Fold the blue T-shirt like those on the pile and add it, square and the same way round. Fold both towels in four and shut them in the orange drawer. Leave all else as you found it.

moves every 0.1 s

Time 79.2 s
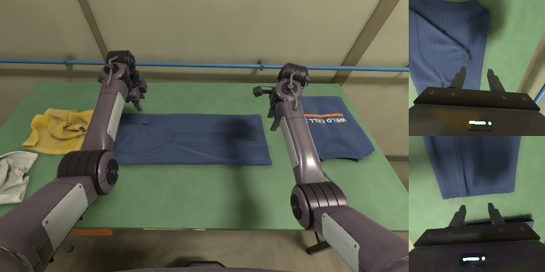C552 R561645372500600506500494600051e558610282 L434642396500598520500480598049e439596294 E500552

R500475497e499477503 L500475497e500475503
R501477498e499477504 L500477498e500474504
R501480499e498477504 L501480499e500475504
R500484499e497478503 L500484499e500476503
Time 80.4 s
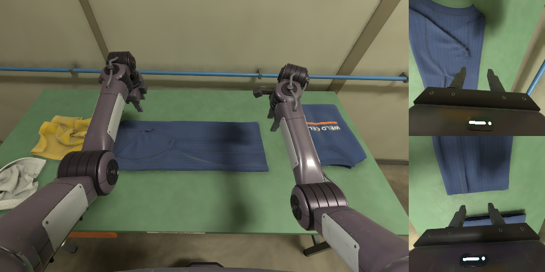C552 R562645372500600506500494600051e558609281 L435643396500598520500480598049e439595294 E500552

B503481519
B505473528
B506466536
B507459542
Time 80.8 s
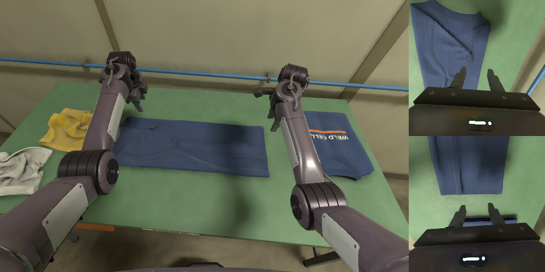C552 R562645373500600506500494600051e557608280 L435643396500598520500480598049e438595295 E500552

B508453549
B510448554
B511444559
B512441562
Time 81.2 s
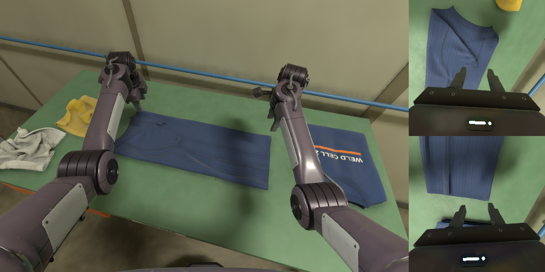C552 R561645373500600506500494600051e557608280 L434643397500598520500480598049e438595295 E500552

B512439565
B513437566
B513437566
B513438565
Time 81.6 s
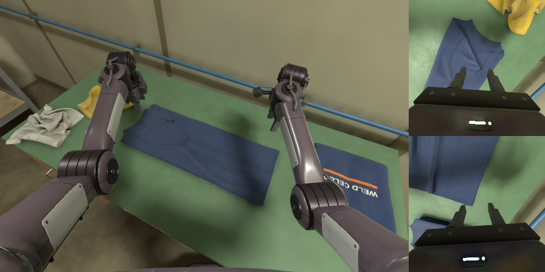C552 R561645373500600506500494600051e556608280 L434643397500598520500480598049e437595295 E500552

B512440563
B511443560
B510447556
B509452550
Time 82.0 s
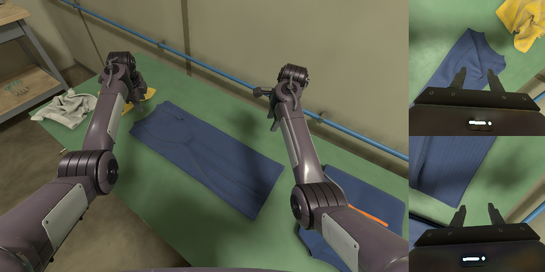C552 R561645373500600506500494600051e556608280 L434643396500598520500480598049e437595295 E500552

B508458544
B506465537
B505472530
B503480521
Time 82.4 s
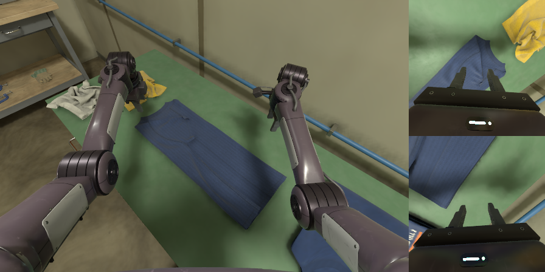C552 R561645372500600506500494600051e556608281 L434643396500598520500480598049e437595294 E500552

B502488513
hold
hold
L499500497 B500500500
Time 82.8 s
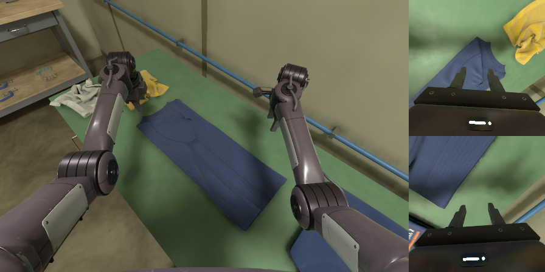C552 R561645372500600506500494600051e558609282 L434643396500598520500480598049e439595294 E500552

R500499498500499500500 L505502495
R502500497500498500500 L513504493499499500500
R504500495500498500500 L520507490499498500500
R504499494500497500500 L524511487499497500500
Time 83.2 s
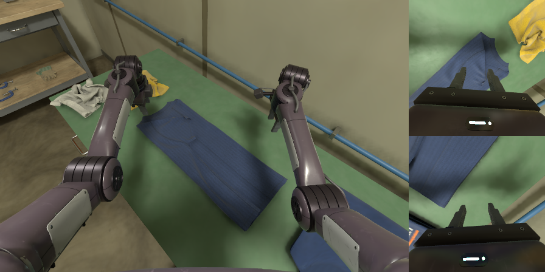C552 R562645371500600505497495600051e558609281 L440646393500598519498481598049e440598292 E500552

R503500493500495500500 L529514483498497500500
R504500492500494500500 L534516480498497499500
R505501491500495499500 L535518478498496499500
R505502491500495499500 L536517477498496500500
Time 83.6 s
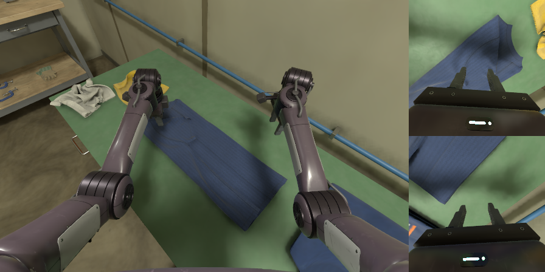C552 R564646368500600505489495599051e559611278 L455653385499599516492484598049e446604286 E500552

R504503491500494500500 L535516476498496500500
R504503490500494500500 L535516475498496499500
R504503490500494500500 L534516474498496499500
R503503490500495499500 L531514475498496499500
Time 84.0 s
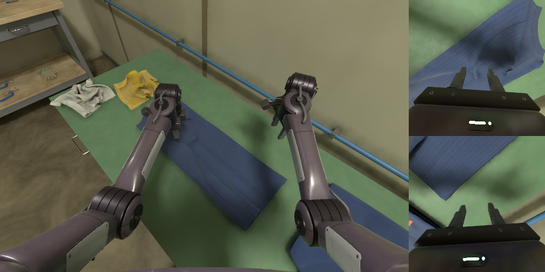C552 R566648365500600505480495598051e560614275 L471661374499599513486487598049e450610279 E500552

R502502493500497499500 L518508484498498500500
R500500497500499500500 L506502494
Le496498504
hold
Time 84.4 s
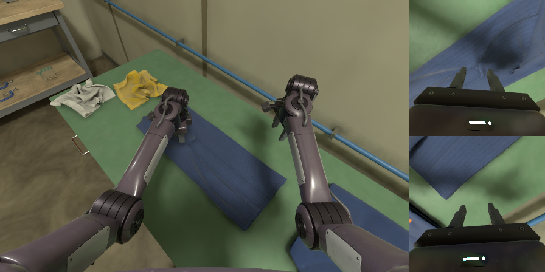C552 R566648364500600505478495597051e560615274 L474662372499599512485488598049e451611278 E500552

Le495497505
hold
R500500497500499500497 L503500495500499499500e497496504
R502502493500497500497 L516506484499498499500
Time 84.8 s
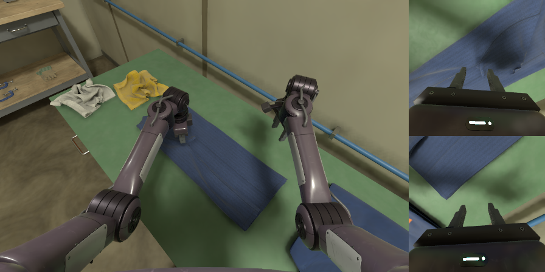C552 R566649363500600505477495597051e560615273 L476663371499599512484488598049e450611278 E500552

R503504490500495500500 L527512474498496499500
R504506488500494500500 L533513470498496500500
R504507487500493499500 L532511469498496500500
R504507488500494499500 L531511468497496499500
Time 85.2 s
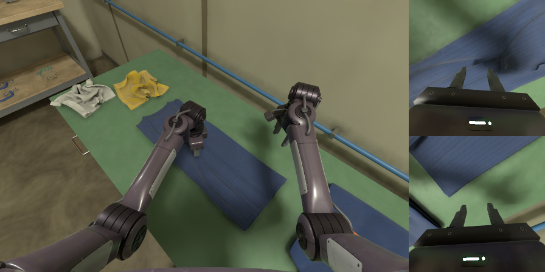C552 R568652359500600505468495594048e560618269 L490669358499600508478492597049e453616272 E500552

R503506490500495500500 L526509472497496499500
R501503494 L515505484
Le500496506
Le498494511
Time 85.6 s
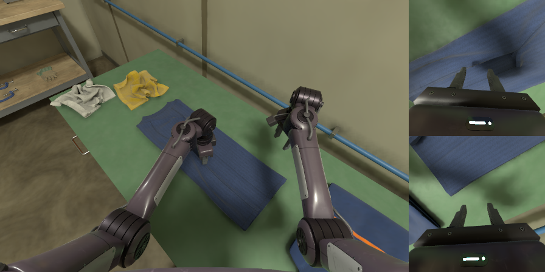C552 R569653357500600505464495593048e560619267 L496671353499600506475494597049e455617269 E500552

Le498493512
Le498493512
Le498492513
Le497491515
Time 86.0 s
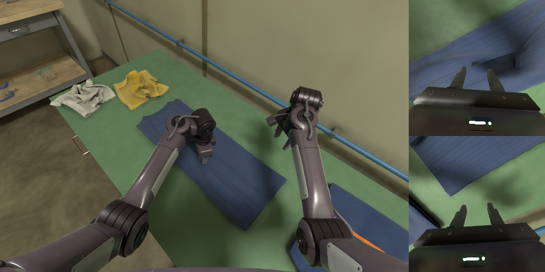C552 R569653357500600505465495593048e560619267 L496671352499600506476494597049e454614273 E500552

Le497489516
Le496488517
Le495487518
Le494486518
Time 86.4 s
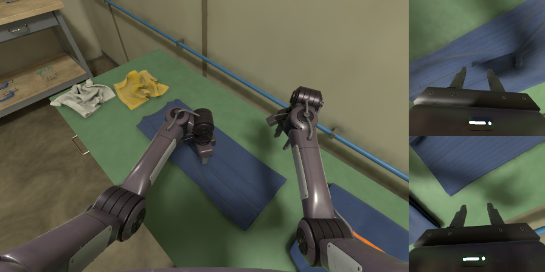C552 R569653357500600505465495593048e560619266 L496671353499600506476494597049e452610279 E500552

Le493485518
Le493484519
Le492483519
Le492482517
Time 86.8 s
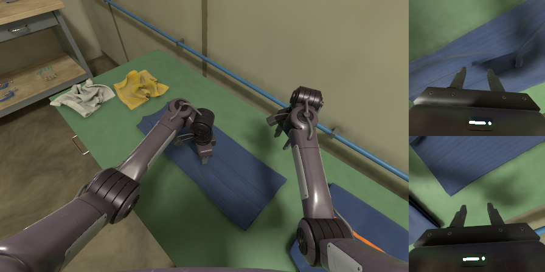C552 R569653357500600505465495593048e560619266 L496671353499600506476494597049e449604286 E500552

Le493482516
R499499498 Le493482515
Le494482515
L500498498e495482514
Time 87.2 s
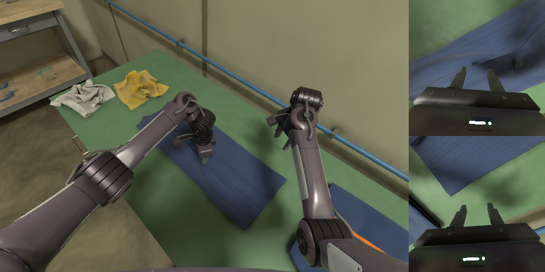C552 R569653357500600505465495593048e560619266 L496671353499600506475494597049e445597292 E500552

Le496482512
Le498482511
Le499482511
Le499481511
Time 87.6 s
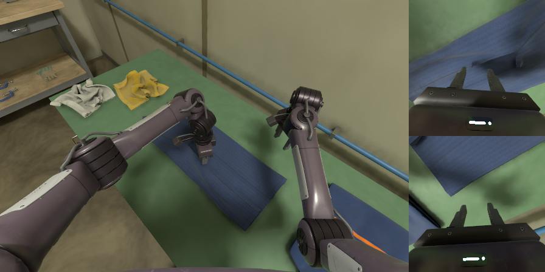C552 R569653357500600505465495593048e560619266 L496671352499600506475494597049e443590297 E500552

Le500481510
R500500498500499499500 L503500494e503485507
R501503493500496499500 L514504482499498500500e508496501
R503507488500494500500 L525506470498496499500
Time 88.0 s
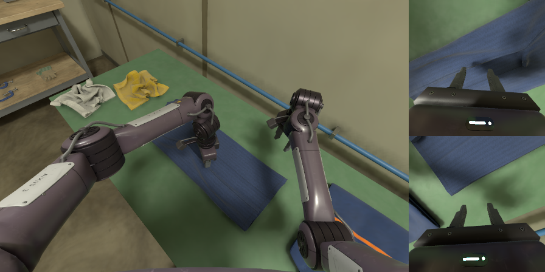C552 R569654355500600505461496592048e561620265 L500672347499600505473495596049e443585299 E500552

R504509485500494500500 L530507464497496499500
R504508485500494500500 L530506463497496500500
R503509486500494500500 L528505463498496500500
R502510486500493499500 L527504463498495499500
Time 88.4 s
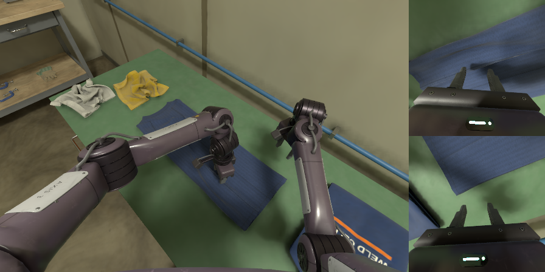C552 R571659349500600505452495588048e560622259 L513675332500600502467498594049e449590297 E500552

R502511485500493499500 L526502463498492499500
R501511485499492500500 L525501463499489500497e515500497
R500514483498491500500 L524501461500486500500e514493501
R500518481498491499500 L522501460500485500500e514492501
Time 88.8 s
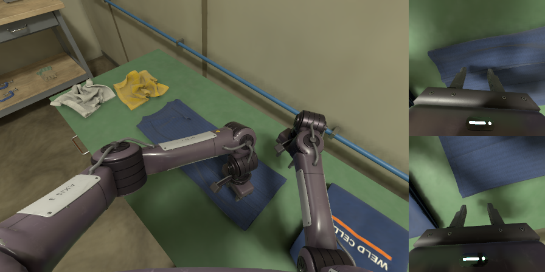C552 R572665342500600503441497581048e559625253 L524676315500600501450499587046e455591295 E500552

R498520480498491499500 L520501459499485500500e514493500
R497520480499491500500 L518500461499485499500e514492501
R497518483499492500500 L514500465500487499500e513492501
R498514486499494500497 L510500471500489500500e512497498
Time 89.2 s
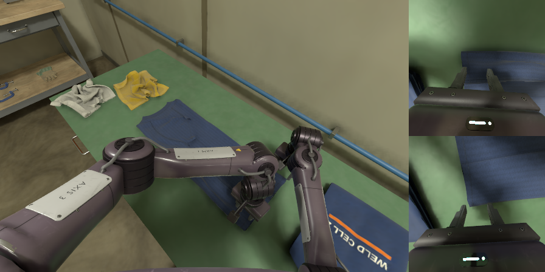C552 R571674335500600501431499573048e557627246 L532677300500600501434500575046e460588296 E500552

R498510489499496500497 L508500479500492500500
R499507493499497500497 L505500485499495500500
R499503496500499500497 L502499493
R499500498500500500500
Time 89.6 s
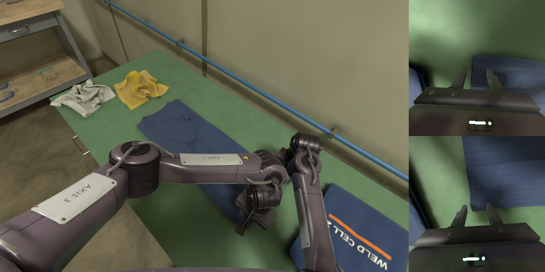C552 R571677332499600500429499570045e556627243 L534677295500600500429500570046e463589294 E500552

hold
hold
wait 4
R498498500 L498499499
hold
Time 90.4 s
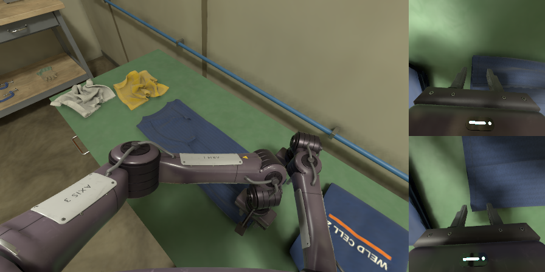C552 R571677332499600500429500570045e556627243 L534677295500600500429500570046e463589294 E500552

L498500499
hold
hold
R498503499 L499502499
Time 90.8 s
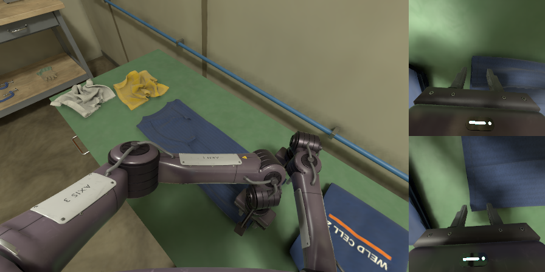C552 R571677332500600500429500570045e556627243 L534677295500600500429500570046e463589294 E500552

R498507499500500499500 L498506499
R497510499 L497510500501500500500
R497513499 L496513500
R497512500 L496511500
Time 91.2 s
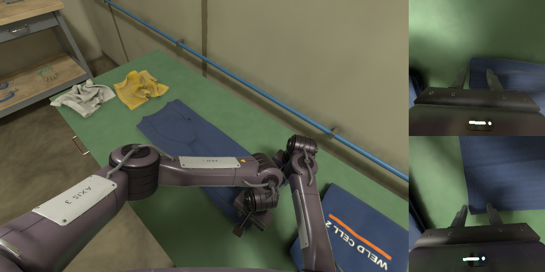C552 R570681333500600500429500570045e556627243 L533681295500600500429500570046e463591293 E500552

R498508500 L498507500
L499503499
R499500499 L499501498
hold
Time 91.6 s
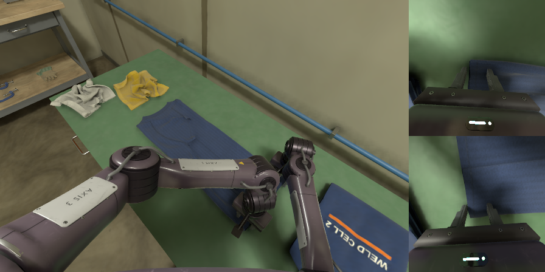C552 R570684333500600500429500570045e555627243 L533684295500600500429500570046e463592293 E500552

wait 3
R499500499
R499501499 L499500499
R499501499 L499501499
R499501499
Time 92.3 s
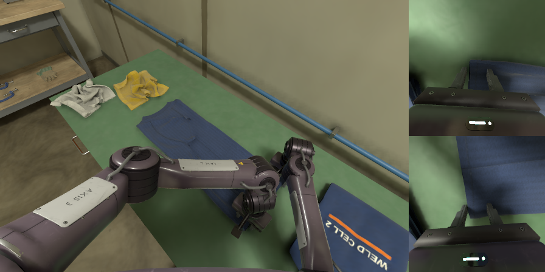C552 R570684333500600500429500570045e555627243 L533684295500600500429500570046e462592293 E500552

R499501499
R499501499
L499500500
R499502499 L499501500
hold
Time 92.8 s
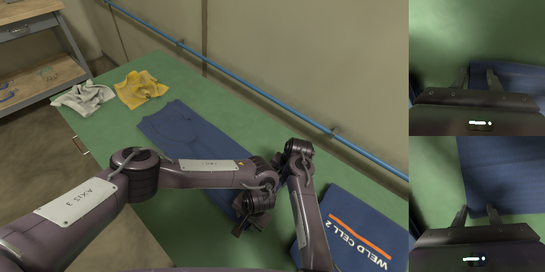C552 R570685333500600500429500570045e555627243 L533684295500600500429500570046e463592293 E500552

hold
L499501499
R499501498500500500490 L499501499500500500489
hold
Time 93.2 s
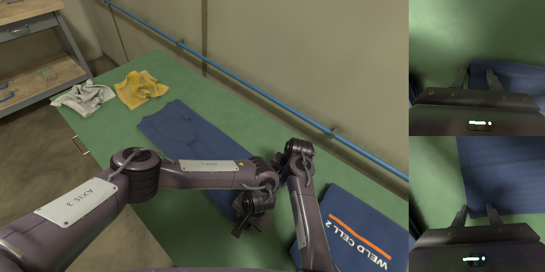C552 R570685333500600501429500570045e555627243 L533684295500600501429499570046e463592293 E500552

R499502499
hold
hold
R500502497499500499497 L500500499500500499497
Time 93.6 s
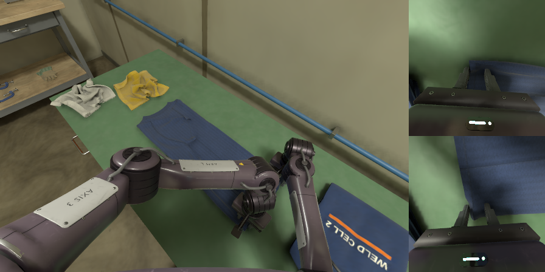C552 R570685333500600501429499570032e555627243 L533684295500600501429499570033e463592293 E500552

R500502497499500499490 L500501499
hold
R500502498499500500509
hold
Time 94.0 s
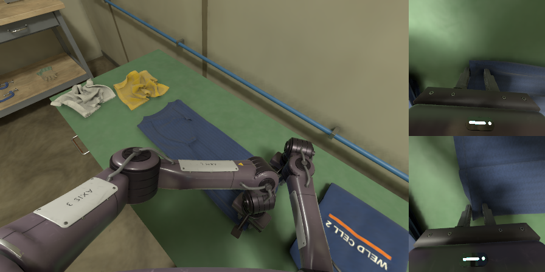C552 R570685333500600500429500570025e555627244 L533685296500600501429500570033e463592293 E500552

hold
L499501499500500500503
R500501498500500499490 L499501499500500500490
hold
